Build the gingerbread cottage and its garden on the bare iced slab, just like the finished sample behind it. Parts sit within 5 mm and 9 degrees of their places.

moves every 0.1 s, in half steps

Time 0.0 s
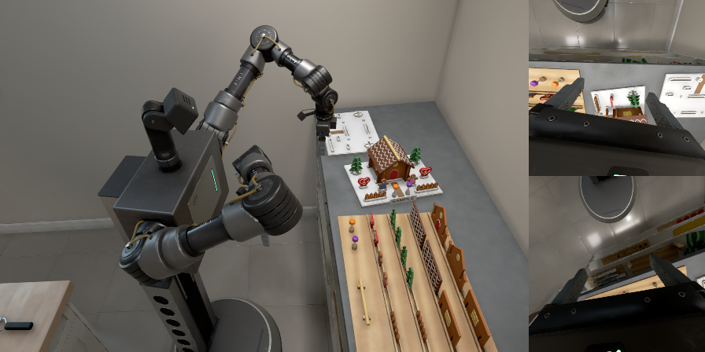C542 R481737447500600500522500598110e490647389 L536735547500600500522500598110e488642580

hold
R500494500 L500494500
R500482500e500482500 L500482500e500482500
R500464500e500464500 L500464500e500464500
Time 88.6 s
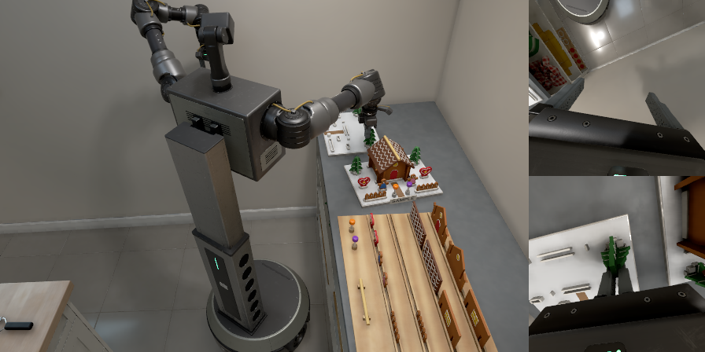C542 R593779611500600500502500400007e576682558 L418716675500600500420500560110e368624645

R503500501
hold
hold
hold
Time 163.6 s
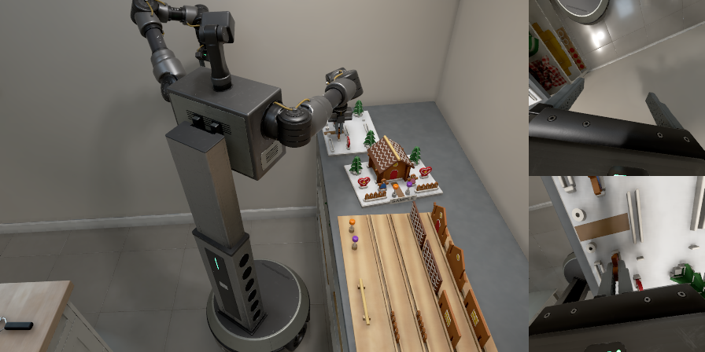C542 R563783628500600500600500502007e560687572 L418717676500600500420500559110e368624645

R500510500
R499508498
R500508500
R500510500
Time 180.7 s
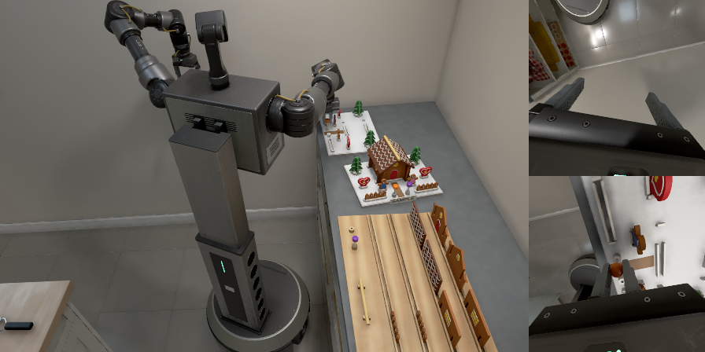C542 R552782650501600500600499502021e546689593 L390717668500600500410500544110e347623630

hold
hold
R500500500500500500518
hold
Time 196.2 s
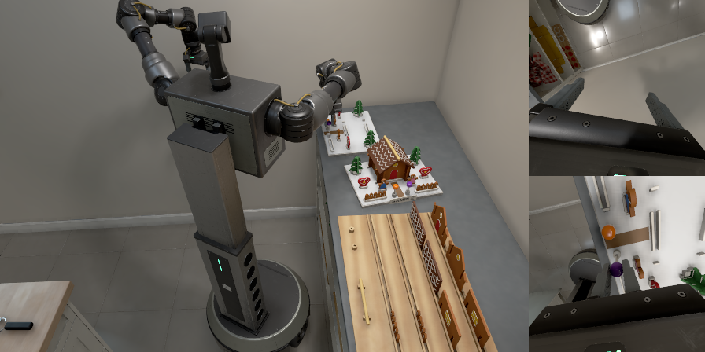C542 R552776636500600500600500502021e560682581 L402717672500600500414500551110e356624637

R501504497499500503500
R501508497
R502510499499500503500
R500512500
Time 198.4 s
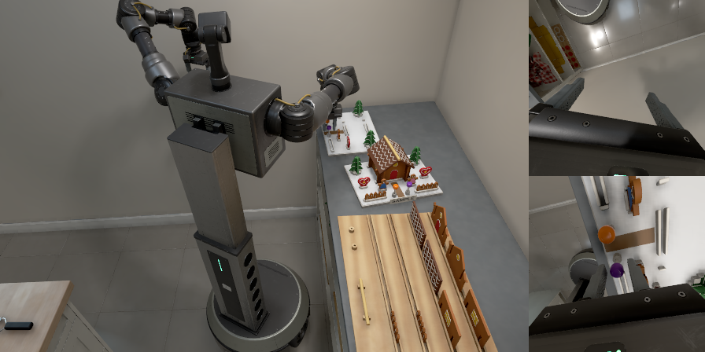C542 R552783636498600499600502502038e558687581 L402717672500600500414500551110e356624637

R502474499
R507456493
R517442479500498500500
R537438462500494500487
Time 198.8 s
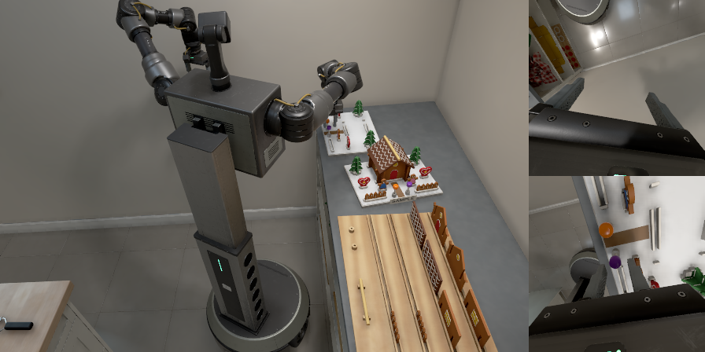C542 R554775635498600500600502503038e563682579 L402717672500600500414500551110e356624637

R559444440500488500500
R572454427501482502500e581450431
R579456420500476500500e577452424 Le500500500
R578456421498474501500
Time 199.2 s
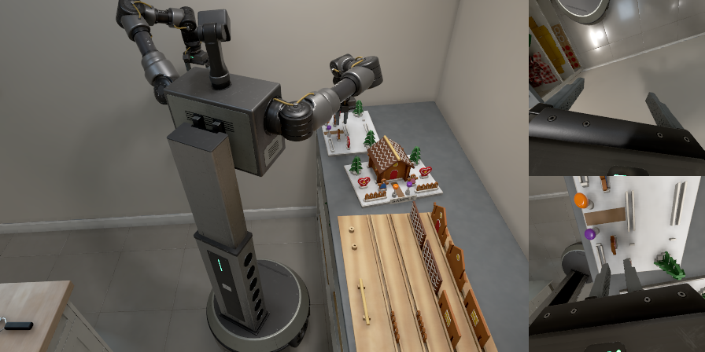C542 R565766624499600500599501512025e578672566 L402716672500600500414500551110e356623637

R575458420498474501500
R576452422500476500500
R576456419500476500500
R576458422500478500500
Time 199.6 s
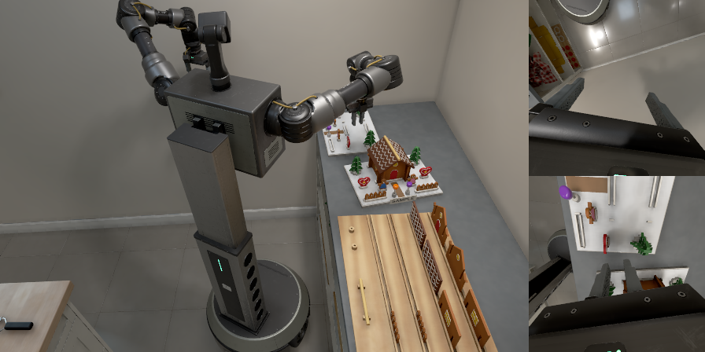C542 R582756606499600500595501531025e590665550 L402717672500600500414500551110e356624637

R572460427500480500500
R561466439499486498500
R543474456497490499500
R526484474
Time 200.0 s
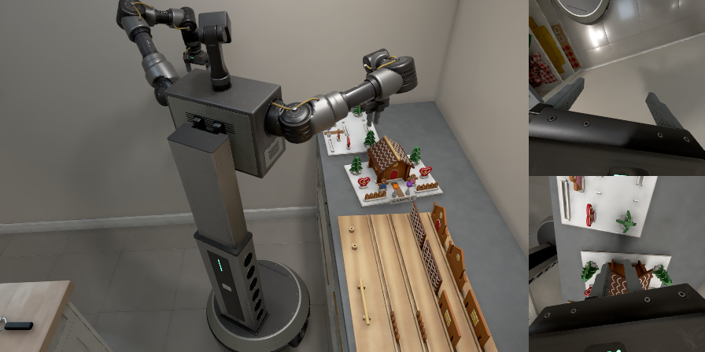C542 R594749594499600500591501541025e596660536 L402716672500600500414500551110e356624637

R510494489
R502498499500500500500
R500500500
hold
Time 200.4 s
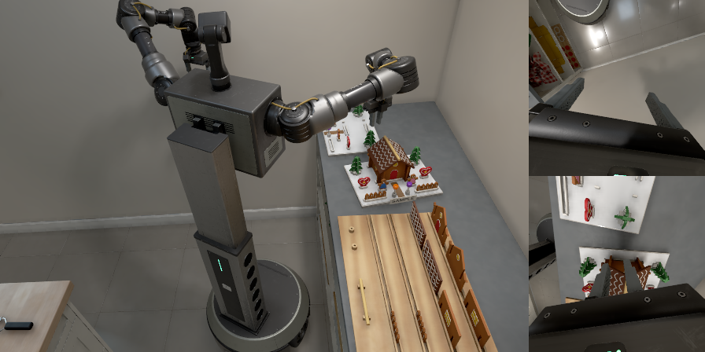C542 R596748592499600499591501542025e596660535 L402717672500600500414500551110e356624637

hold
B500500495
B500500486
B500500474
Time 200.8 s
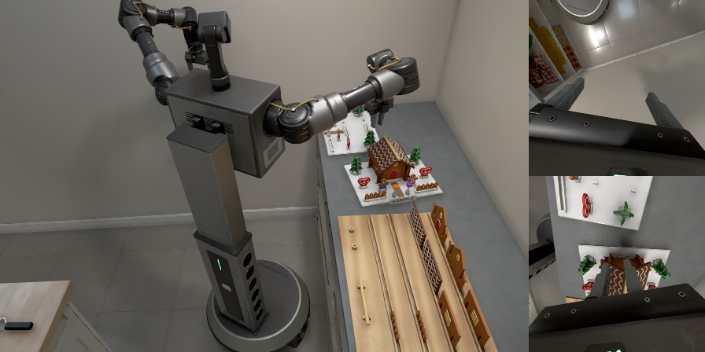C542 R597748589499600499592501540025e596660533 L406717673500600500415500553110e358624638

R503500498 L504498500 B500500463
L506498498 B500500453
R504502495 B500500445
L503500498 B500500437
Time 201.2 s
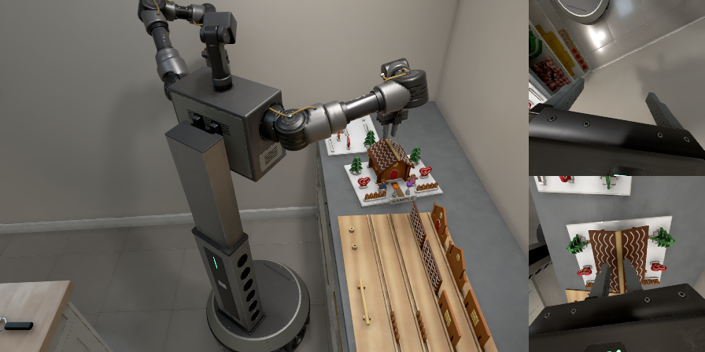C542 R606748565499600500597501526025e597660512 L429717677500600500424500565110e374624649

R501500497 B500500431
B500500426
L502498499 B500500421
B500500418
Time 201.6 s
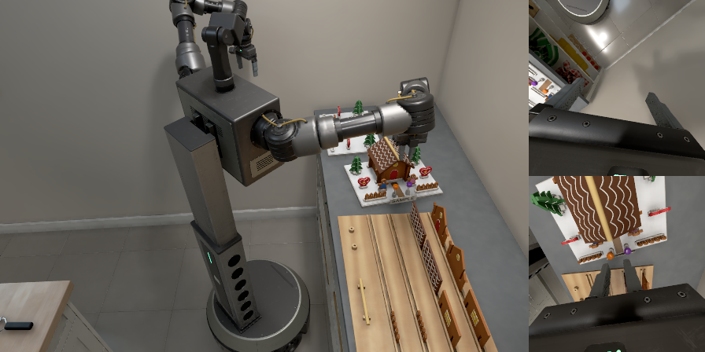C542 R612748528499600500600501504025e592660479 L465717677500600500440500580110e404623660

R501500497 B500500418
B500500420
B500500420
B500500426
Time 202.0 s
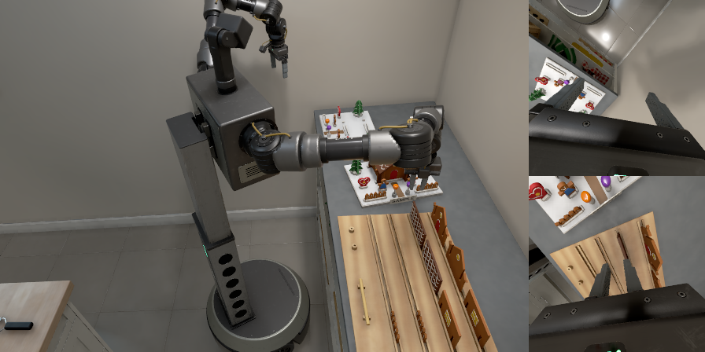C542 R609748488499600500598501480025e578660445 L502716667500600500461500592110e439623666

B500500430
B500500437
L498500501 B500500444
L497500502 B500500453
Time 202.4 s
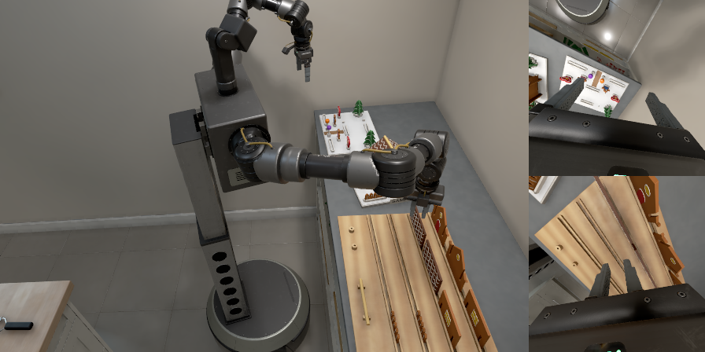C542 R602748461499600501593501464025e561660421 L524716655500600500476500597110e467623664

R499498503 B500500461
B500500473
R499498506 B500500482
R502500506 L496500505
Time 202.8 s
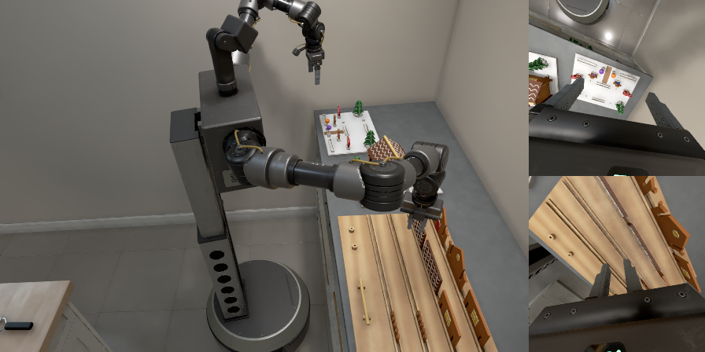C542 R596748447499600501590501456025e552660411 L536716648500600500485500599110e480623662

R500500504
hold
hold
L501500497
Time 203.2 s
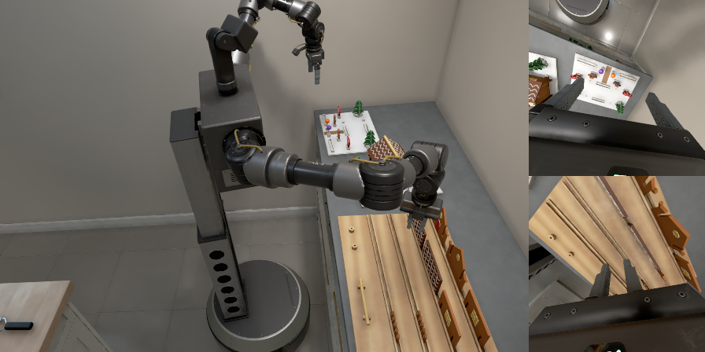C542 R596748448499600500590501456025e552660411 L536716648500600500485500599110e479624662

hold
hold
hold
hold
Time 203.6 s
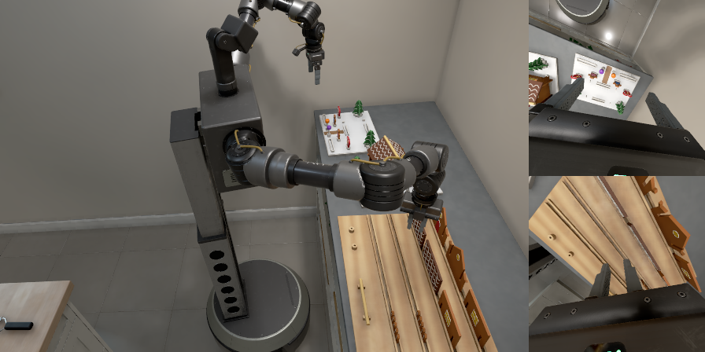C542 R596748448499600500590501456025e552660411 L536716648500600500485500599110e479624662

R499506487500498500500e496496493
R497512469500496500500e490496485
R494522442500492500500
R490530423500488500500
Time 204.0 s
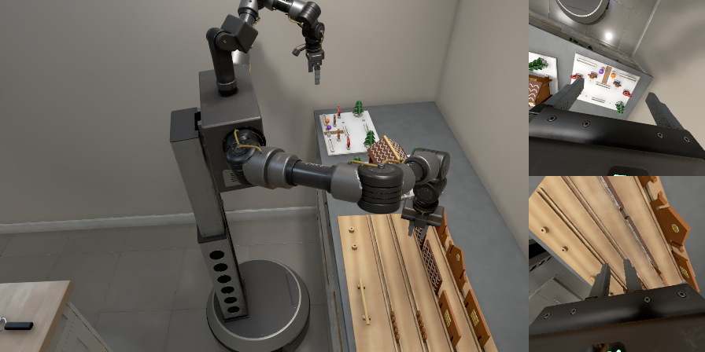C542 R596751441499600500591501460025e551660408 L536717648500600500485500599110e479624662

R488540405500484500500
R490542399499480498500
R490542397499476498500
R489542398500474500500
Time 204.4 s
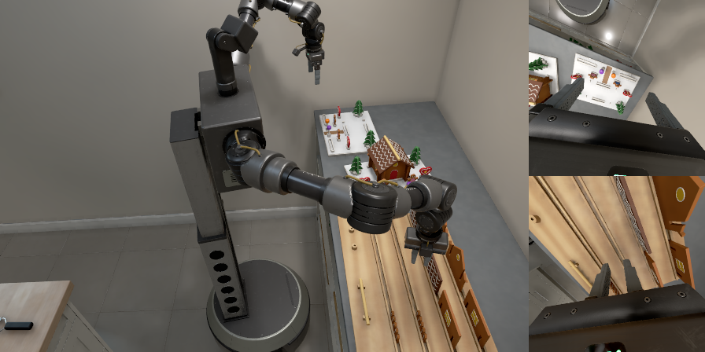C542 R594760420499600500596501473025e544664399 L536716648500600500485500599110e479624662

R487542396500474500500
R487542396499476498500
R489542395499478498500
R490544399499480498500
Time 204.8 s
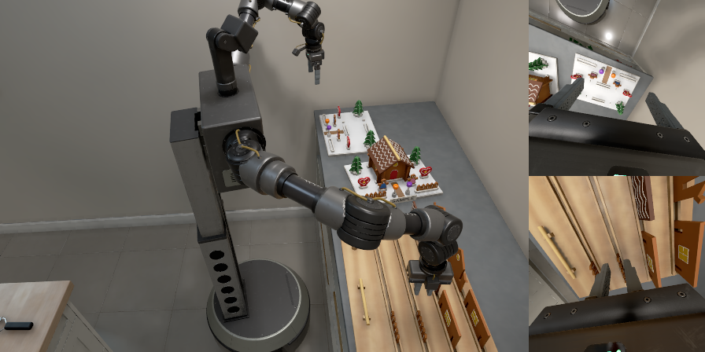C542 R592767402499600500599501488025e539669392 L536716648500600500485500599110e479624662

R491546413499484498500
R492548429500488500500
R497544459
R498538482
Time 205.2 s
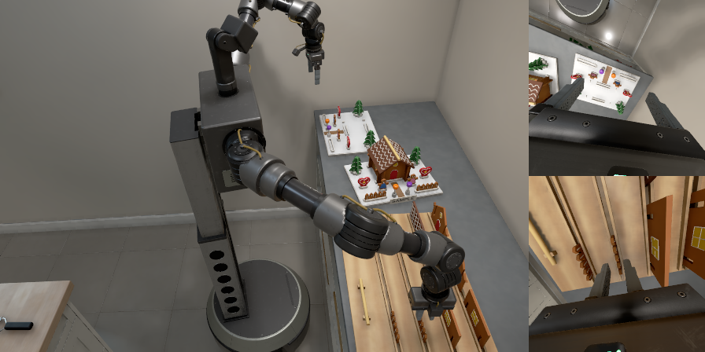C542 R590776388499600500600501496025e538674390 L536716648500600500485500599110e479624662

R501524497
hold
hold
hold
